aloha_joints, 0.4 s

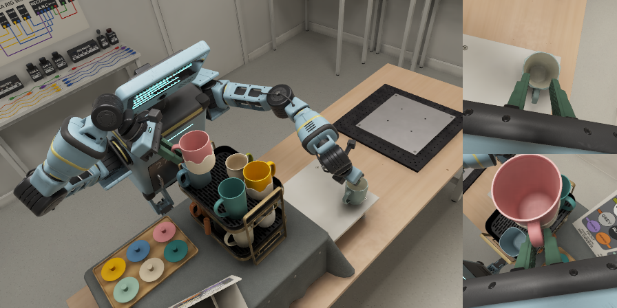R joints 153 41 -80 94 -61 89 15, 440 -134 625, 36 43 -83, 76 -64 0, 14. L joints 121 22 -114 48 -98 92 111, 666 360 259, 3 50 -86, 100 -5 0, 33. Torso joints 449. Base. Camera 1080 -384 1237, -60 39 -69, 66 73 -16
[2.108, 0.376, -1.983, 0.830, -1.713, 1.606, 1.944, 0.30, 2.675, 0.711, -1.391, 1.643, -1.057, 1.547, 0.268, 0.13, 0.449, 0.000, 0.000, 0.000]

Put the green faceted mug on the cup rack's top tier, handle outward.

[2.109, 0.379, -1.983, 0.834, -1.713, 1.605, 1.945, 0.30, 2.676, 0.710, -1.391, 1.644, -1.058, 1.545, 0.270, 0.00, 0.449, 0.005, -0.019, -0.014]
